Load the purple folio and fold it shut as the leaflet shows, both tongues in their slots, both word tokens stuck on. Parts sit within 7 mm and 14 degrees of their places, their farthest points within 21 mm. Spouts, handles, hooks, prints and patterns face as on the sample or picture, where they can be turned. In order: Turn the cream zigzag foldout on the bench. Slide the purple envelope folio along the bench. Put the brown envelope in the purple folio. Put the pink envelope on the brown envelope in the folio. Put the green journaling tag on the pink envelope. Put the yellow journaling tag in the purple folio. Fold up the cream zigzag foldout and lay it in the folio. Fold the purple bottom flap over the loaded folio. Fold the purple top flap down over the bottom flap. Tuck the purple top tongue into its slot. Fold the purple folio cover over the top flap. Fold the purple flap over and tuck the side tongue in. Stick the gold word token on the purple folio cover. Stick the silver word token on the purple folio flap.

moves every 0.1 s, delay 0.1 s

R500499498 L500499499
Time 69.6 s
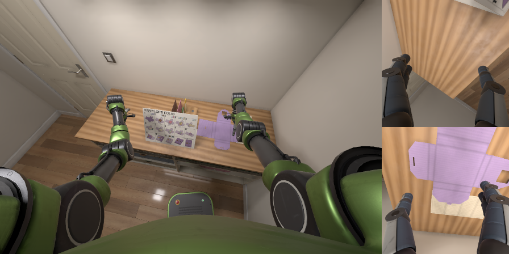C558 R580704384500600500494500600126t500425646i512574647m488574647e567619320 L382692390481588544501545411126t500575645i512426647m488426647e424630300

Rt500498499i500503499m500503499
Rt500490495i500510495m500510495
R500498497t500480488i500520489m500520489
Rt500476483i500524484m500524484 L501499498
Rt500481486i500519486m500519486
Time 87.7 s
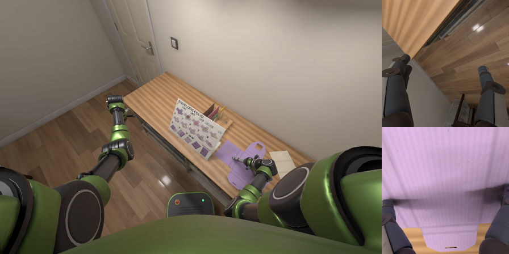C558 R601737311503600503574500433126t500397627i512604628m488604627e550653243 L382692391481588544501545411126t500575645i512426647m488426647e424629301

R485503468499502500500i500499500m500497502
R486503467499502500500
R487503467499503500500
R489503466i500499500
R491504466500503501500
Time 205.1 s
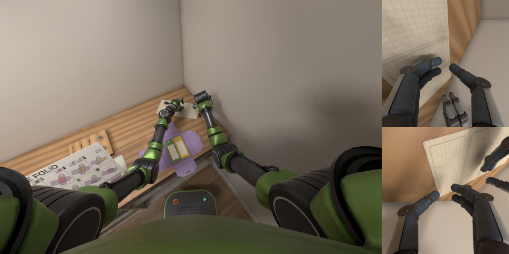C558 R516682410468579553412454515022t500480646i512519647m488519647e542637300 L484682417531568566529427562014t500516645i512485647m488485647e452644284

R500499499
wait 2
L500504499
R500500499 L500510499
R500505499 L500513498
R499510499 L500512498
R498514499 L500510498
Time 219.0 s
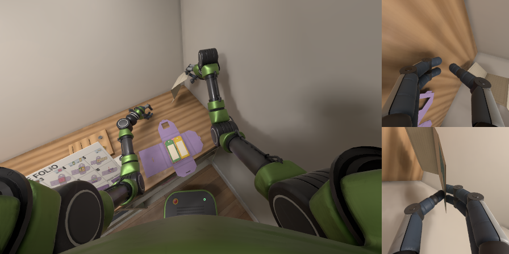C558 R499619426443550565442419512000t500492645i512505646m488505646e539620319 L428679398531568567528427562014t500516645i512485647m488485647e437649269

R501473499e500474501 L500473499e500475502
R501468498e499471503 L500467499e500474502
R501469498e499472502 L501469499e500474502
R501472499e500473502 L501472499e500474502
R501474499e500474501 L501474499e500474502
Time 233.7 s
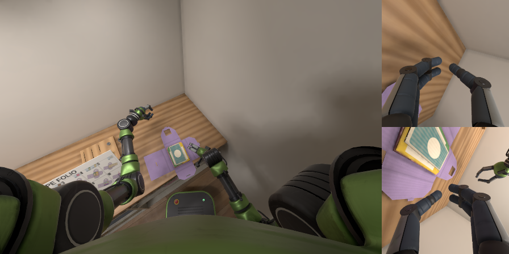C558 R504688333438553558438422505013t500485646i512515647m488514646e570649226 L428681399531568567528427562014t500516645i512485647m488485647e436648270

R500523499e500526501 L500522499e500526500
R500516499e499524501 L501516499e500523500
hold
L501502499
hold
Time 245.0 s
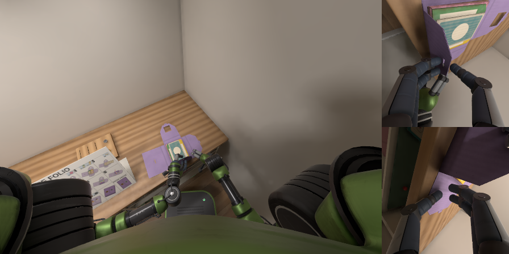C558 R510703328441558557438423514011t500486645i512515647m488514646e571649223 L489687312525571566462444574016t500517645i512484647m488484647e407643222

L499499502479501489500
L499499503479501489500t500489495i500511496m500509497
L499501503479501489500t500491496i500512495m500507498
L499502502479500489500t500491496i500513494m500508497
L499504502479500490500t500491496i500512495
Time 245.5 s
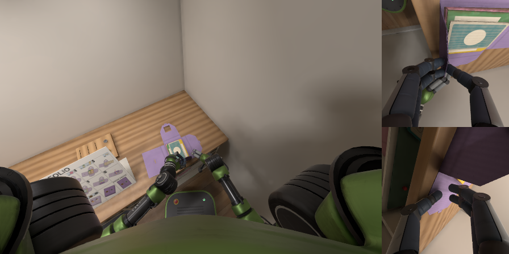C558 R509703328441558557438423513012t500485645i512515647m488514646e571649223 L489687313540583538456481588000t500507641i512491645m488493643e420644210

L499505501480500490500
Rt500492501 L499504501481501491500m500508497
L500502500487501494500
hold
Rt500492502
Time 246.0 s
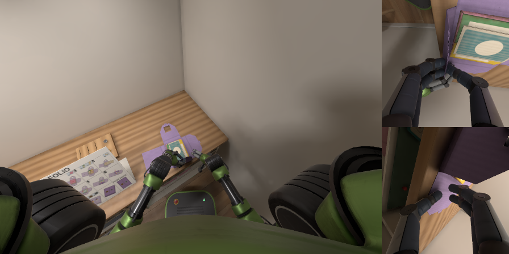C558 R509703328441558557438423514012t500485645i512515647m488514646e571649223 L489689313551584516456510589000t500507641i512492645m488493644e431647211

L500500500
Rt500492503 Lt500491497m500509496
L500501500499500500500
L500502500495500497500
Rt500492503 L500504500490500495500t500490496m500510496
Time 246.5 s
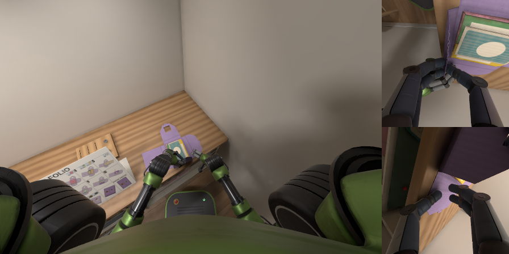C558 R509703328441558557438423513012t500485645i512515647m488514646e571649223 L489689313552584513456513589000t500507642i512492645m488493644e432647212

L500507500486500493500
L500509500484500492500m500512495
L500512501485500493500
L500513502487500494500
L498505504491500496500
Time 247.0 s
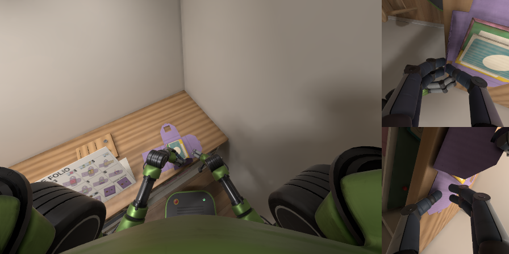C558 R509703328441558557438423514012t500485646i512515647m488514646e571649223 L489693313560580497459534584000t500506642i512493644m488493644e438650216

L497495507496500498500m500513494
L494489512
L492490517499500500500
L491495519
L492499518
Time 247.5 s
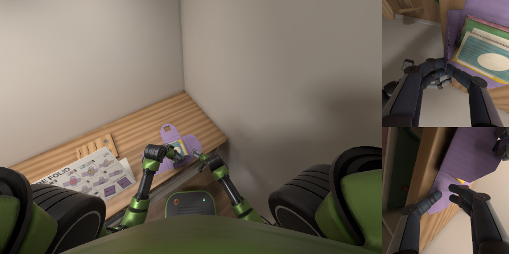C558 R509703328441558557438423514012t500485646i512515647m488514646e571649223 L487691318563577492460541582000t500507643i512493645m488494644e443652224

L494502512501500501500
L497503507503500501500t500492497i500508497m500509496
L498502504504500502500t500497499i500503499m500503499
Rt500491502 L498500504505500502500t500500499i500501500m500499500
L498499504504500502500t500499499
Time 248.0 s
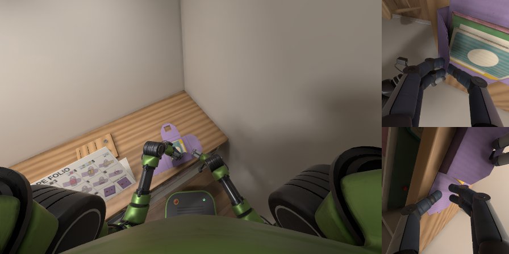C558 R509703328441558557438423514012t500485646i512515647m488514646e571649223 L485691322561579495459537583000t500509644i512490645m488494644e443652226

hold
L500500501t500498499i500502499
hold
Lt500497499i500503499
Lt500499499i500501499m500498500
L499499502502500501500
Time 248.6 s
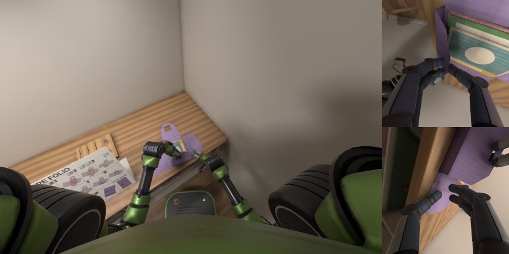C558 R509703328441558557438423514012t500485645i512515647m488514646e571649223 L484691323561579496459535584001t500509644i512490645m488494644e443652226

L498499504505500503500t500501499i500499499m500497500
L497500506510500505500t500501499
Rt500489502i500501500m500502500 L497502507514500507500m500498500
R500500500499501500500 L497503506518500508500
R499498500499502500500t500486502i500504500m500504500 L497504505520500509500t500500499
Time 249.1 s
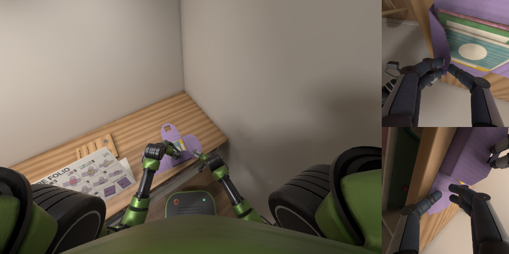C558 R509703328441558557438423514014t500484645i512515647m488515646e571649223 L483692325554583509457519588007t500512643i512487645m488490644e441651221

R498498500500502499500t500486502 L498506504521500510500
R498498500t500486501i500504500m500504500 L498508503521499510500t500498499
R499499500t500486501i500504500m500503500 L499509502520500510500t500504501i500497501m500495502
R499499500t500486501i500504500m500504500 L499509501519500509500t500499500i500501501m500498501
R499500500t500487501i500504500m500504500 L500508500513501506500t500495499i500502500m500500501
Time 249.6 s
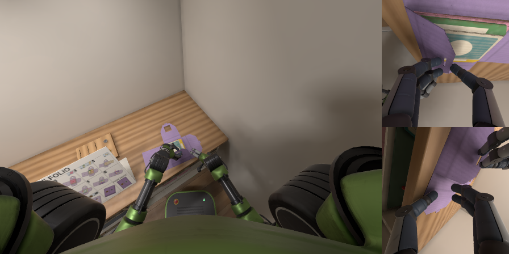C558 R508701329443558558438423515028t500475645i512521647m488520646e571649224 L482694328542584534456486589014t500517644i512484646m488487645e434648213

R499500500t500485501i500505500m500505500 Li500503500
R499500500m500504500 Lt500496499i500503499m500502499
R499500500t500485500i500505500m500505500 Lt500503502i500498501m500496501
R499500500t500486500
R499500500t500484500i500505500m500505500
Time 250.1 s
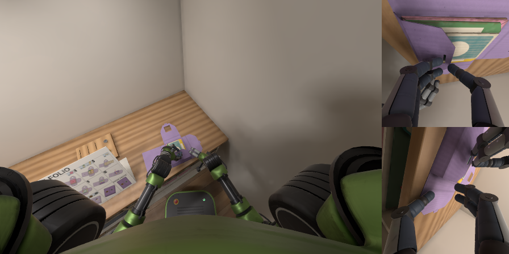C558 R507700329443558558438423515041t500469645i512527647m488527647e571649225 L482695328540583539457479588012t500515645i512485646m488486646e433647212

R499500499
R499500499499500498500
R498502499497500493500
R497503500496500488500t500490501
R497505500495500483500t500491501
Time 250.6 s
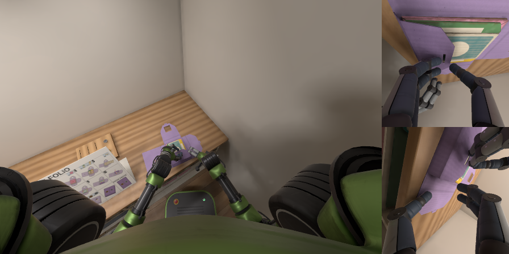C558 R506699329447563557433428516048t500465645i512530647m488530647e571650228 L482695328540583539457480588015t500517646i512484646m488485646e433647212

R496506500495500481500
R496506500495500481500t500492502
R497506500495501483500 L501498500501500501500
R499505500497501488500t500492502 L501491499506500504500
L501483498512500506500t500499500
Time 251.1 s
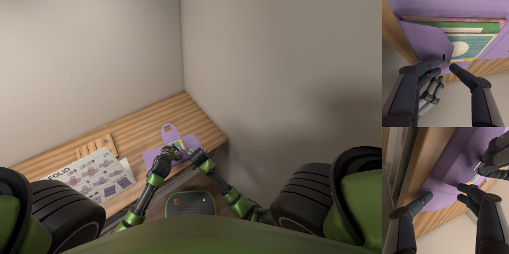C558 R505701329463577553418447520046t500467645i512530647m488530647e567652237 L482695328540583540457479588015t500517646i512484646m488485646e433647212

R501504499 L502478496516500507500t500496498i500502499m500502499
L503478496516500507500t500499500i500502500m500501500
L503484497512500505500t500497499m500502500
L502491499507500503500t500495498i500504499m500504499
Rt500491501 L501496500t500501500i500499500m500499500
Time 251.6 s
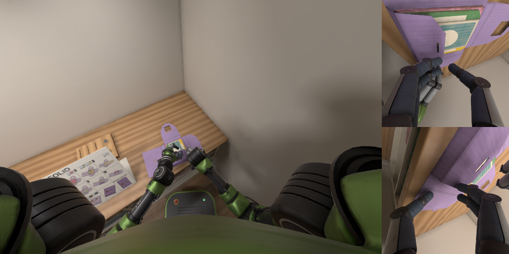C558 R505701330466578553416450521046t500468646i512530647m488530647e566653240 L482687327532577556460458581010t500514645i512486646m488486646e425645210

Li500499500m500499500
Lt500503502i500499501
Lm500500501
hold
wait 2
Rt500492501 L497505508495500498500
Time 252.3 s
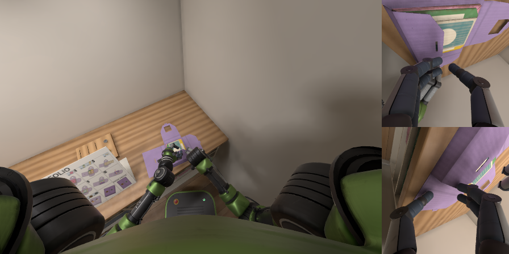C558 R505701330466578553416450521046t500468646i512530647m488530647e566653240 L482686327531576557460456581011t500515646i512486647m488486647e424645210

L493509516490500496500
L490513522487500494500
L491513523487501494500
L493515517490501495500
L496515511494501497500
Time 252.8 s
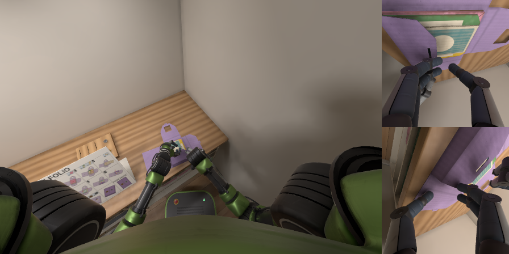C558 R505701329466578553416450521045t500468646i512531647m488530647e566653239 L479692335538582544458473587011t500515646i512486647m488486647e436649214

L499514502
L501510498
L503505494
L503502493
L504500493
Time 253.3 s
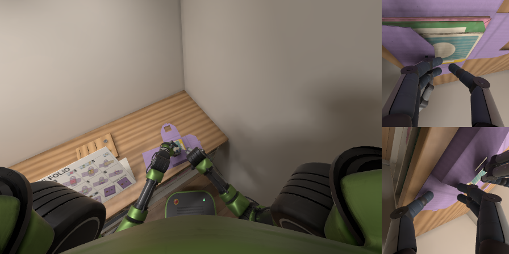C558 R505701329466578553416450521045t500468646i512531647m488530647e566653239 L479696334539582542458476587011t500515646i512486647m488486647e436649214

L503499493
L502491496
L501483498i500499500
L501476499
L502475498
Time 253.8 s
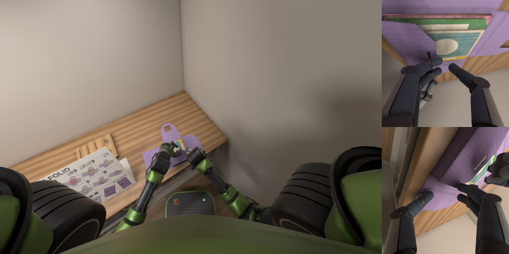C558 R505701329466578553416450521045t500468646i512531647m488530647e566653239 L480691332539582542458476587011t500515646i512486647m488486647e435648213

L502481498
L502488498
hold
hold
hold
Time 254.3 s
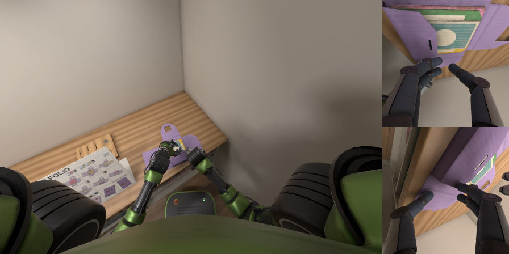C558 R505701329466578553416450521045t500468646i512531647m488530647e566653239 L480686332539582541458476588012t500515646i512486647m488486647e435648213

hold
L498508504
L496516508
L496521510
L497522508500499500500
L499520504
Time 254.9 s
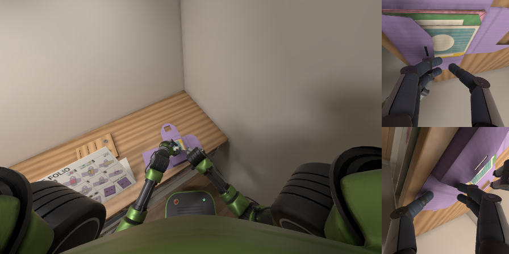C558 R505701329466578553416450521045t500468646i512531647m488530647e566653239 L479692335539582542458476587012t500515646i512486647m488486647e437649215

L500516500
L502511497
L503506494
L504503493
L503501493
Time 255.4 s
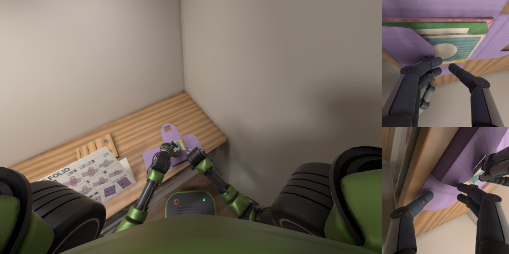C558 R505701329466578553416450521045t500468646i512531647m488530647e566653239 L480697334539582542458475587011t500515646i512486646m488486647e436649214

Rt500492501 L502500495
hold
hold
hold
hold
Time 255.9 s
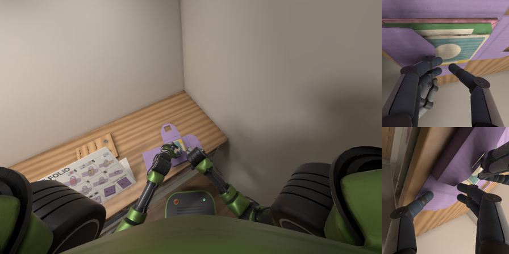C558 R505701329466578553416450521045t500468646i512531647m488530647e566653239 L480697332538582542458476587011t500515646i512486646m488486647e435648214

hold
L501498500
L501495500
L500489501
L499483502
L499479504
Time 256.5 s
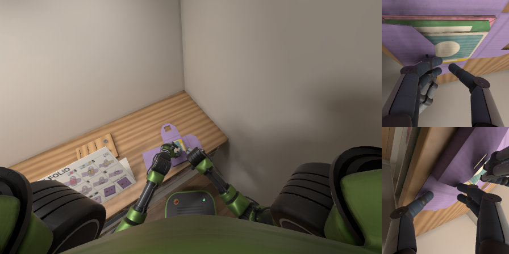C558 R505701329466578553416450521045t500468646i512531647m488530647e566653239 L480694333539582542458476587011t500515646i512486646m488486647e435648214

L498478505
L499483504
L499489502
L500495501
hold
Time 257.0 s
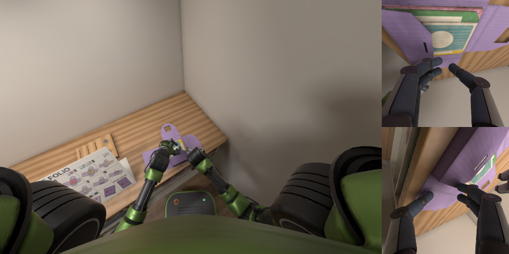C558 R505701329466578553416450521045t500468646i512531647m488530647e566653239 L479687334538582542458476587011t500515646i512486646m488486647e436649215

hold
hold
L500500514497499498500t500498500m500501500
L499501531494497496500t500494497i500504498m500505498
L496503553488496494500t500497500i500503500m500504500
L492505567483496494500t500496499i500503500m500503499
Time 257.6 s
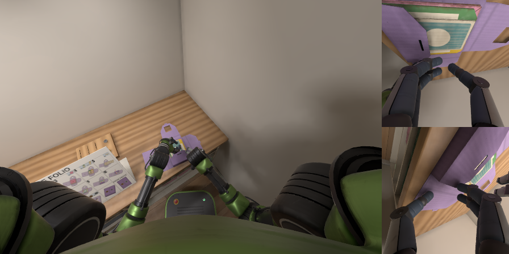C558 R505701330466578553416450521045t500468646i512531647m488530647e566653240 L479687339540583540456479587008t500513645i512486646m488487647e439650219

L484505575478498494500t500491496i500507498m500507497
L476505576474501494500t500499500i500501500m500501500
L466503573471504493500t500496499i500504499m500504499
L458501568471507492500t500506503i500497502m500496502
L454502560475506489500t500504502i500498501m500497501
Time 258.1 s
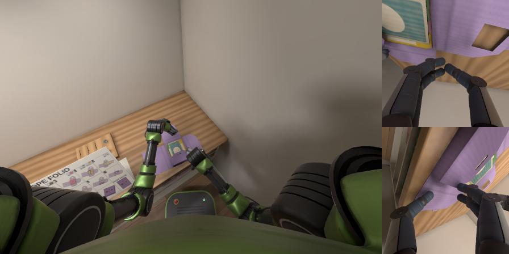C558 R505701329466578553416450521045t500468645i512531647m488530647e566653239 L470691371549587507455518588000t500506643i512492645m488493645e447649272

L453506551480503487500i500498501
L459511540486499488500
L469514529491496491500
L481513518495495494500
R501503499 L490509510498496497500
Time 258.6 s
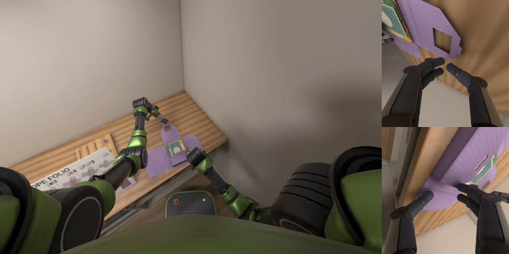C558 R505701329467578552416450521045t500468645i512531647m488530647e566653239 L454694389563576485464546581003t500511645i512490646m488490646e438635298

L496505504500497499500
hold
hold
L500500499500500500500
hold
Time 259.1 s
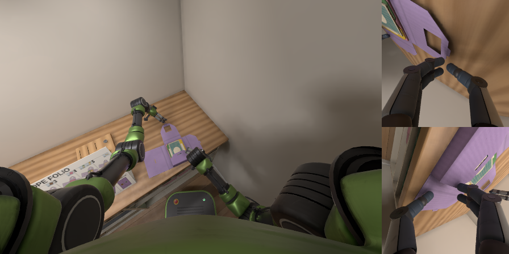C558 R505701329467578553416450521045t500468645i512531647m488530647e566653239 L451696392566574486462549578003t500511645i512490646m488490646e436632302

hold
L501500499
L501504499
L502509498
L502513497
L502514496
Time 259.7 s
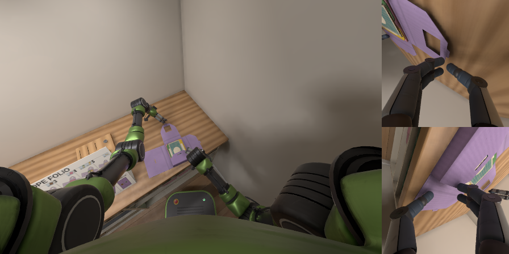C558 R505701329467578553416450521045t500468645i512531647m488530647e566653239 L451698392566574486462549578003t500511645i512490646m488490646e436631303

L502514497
L502513497
L502509496501500500500
L503504494502500501500
L504500492
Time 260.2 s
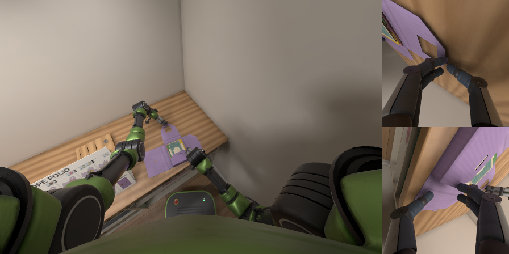C558 R505701329467578553416450521045t500468645i512531647m488530647e566653239 L452704391566574486462549579003t500511645i512490646m488490646e436632302

L504499492503500501500
L504499493507500503500
L504499494512500506500
L504498494515500508500
L504498493517500508500
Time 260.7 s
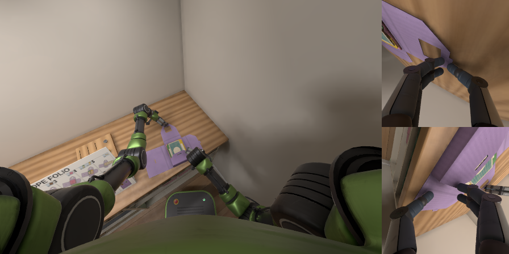C558 R505701329467578552416450521045t500468645i512531647m488530647e566653239 L453704388562579494460538583005t500512646i512490646m488490646e439640291

L504497493517500508500
L504498493516500507500
L504498493t500496498
L504499493t500495498
L503500495496500498500
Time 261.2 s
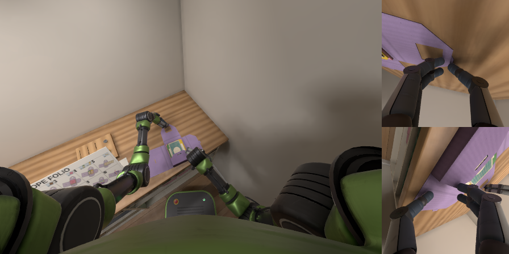C558 R505701329467578553416450521045t500468645i512531647m488530647e566653239 L454703386553584511457515589005t500512646i512490646m488490646e442647279

L502500497491500496500
L500495500492500496500t500499500
L499489501495500497500t500503500i500498500m500498500
L499488503495500497500t500504501
Rt500492502 L498488505493500497500t500505500i500496500m500496500
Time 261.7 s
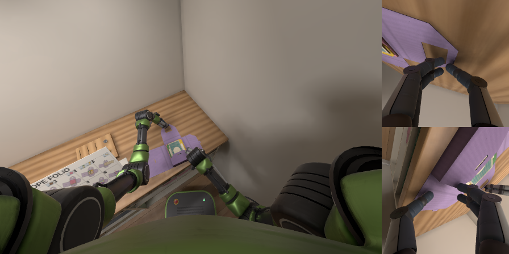C558 R505701329467578552416450521045t500468645i512531647m488530647e566653239 L454701385557582504458525587004t500511645i512489646m488489646e441645283

L497491507491500496500t500504500
L497493507490500496500t500504500i500496500m500496500
L497496507490500495500
L497496506491500496500
L498497504494500497500
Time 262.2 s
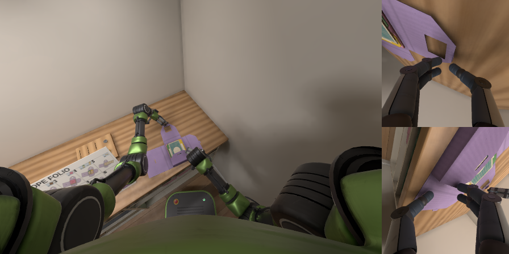C558 R505701329467578553416450521045t500468646i512531647m488530647e566653239 L453698388562579495459538583014t500516645i512485646m488485646e439640291

Rt500491501
L500499501498500499500
L500499500
Rt500492500
hold
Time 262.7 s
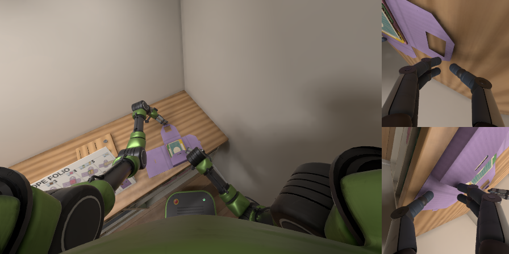C558 R505701329467578553416450521045t500468646i512531647m488530647e566653239 L452697389564576490461544581015t500517645i512484646m488484646e438637296

hold
hold
Rt500492501
hold
L501499499
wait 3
L501507499
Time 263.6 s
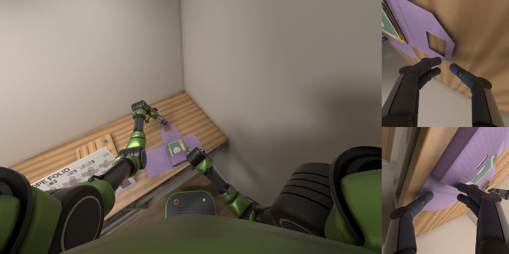C558 R505701329467578553416450521045t500468645i512531647m488530647e566653239 L453697389564576490461544581015t500517645i512484646m488484646e438637296

Rt500492502 L501514498t500502500i500498500m500498500
L502516495
L503514493
L505508491
L505503491
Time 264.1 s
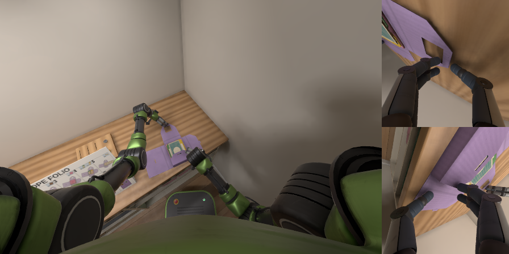C558 R505701329467578553416450521045t500468646i512531647m488530647e566653239 L453703387564576489461544581019t500519645i512482647m488482646e438638295

L504494493
L503488494
Rt500492501 L504480493
L505475491
L507464486
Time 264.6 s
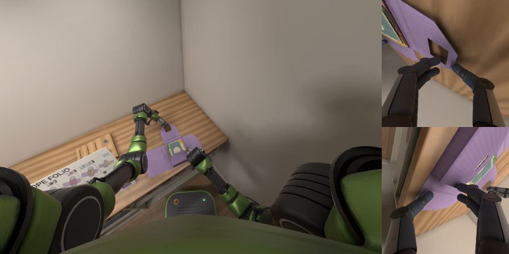C558 R505701329467578552416450521045t500468646i512531647m488530647e566653239 L455698385564576490460544581022t500522646i512482647m488482646e439640292

L511456479t500496499
L515453470t500495499
L518456464
L517465465t500496500
L514474472t500499500
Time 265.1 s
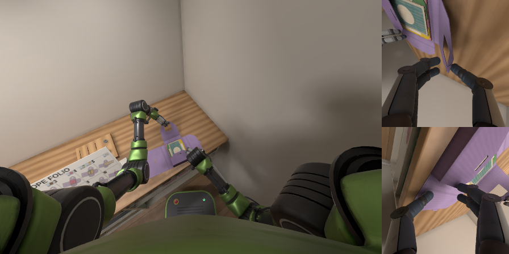C558 R505701329467578553416450521045t500468646i512531647m488530647e566653239 L460679374564576490460543581018t500518645i512482647m488482646e442646281

L509485481t500501500
L505492490t500502500
Rt500493500 L503496495
hold
L501499499
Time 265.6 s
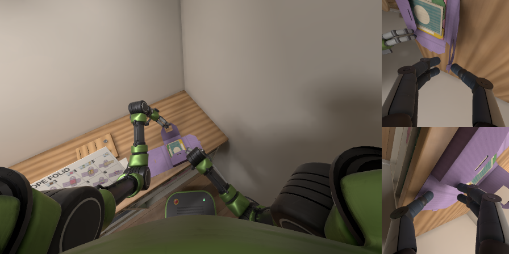C558 R505701329467578553416450521045t500468645i512531647m488530647e566653239 L463675369564576490460544581020t500519645i512482647m488482646e443647277

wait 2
L502501500t500498500i500501500m500501500
L504503502t500494498i500505499m500505499
Rt500493502 L505504502t500495500i500505500m500504500
L505504502m500504500
L503504502t500498501i500504501m500503501
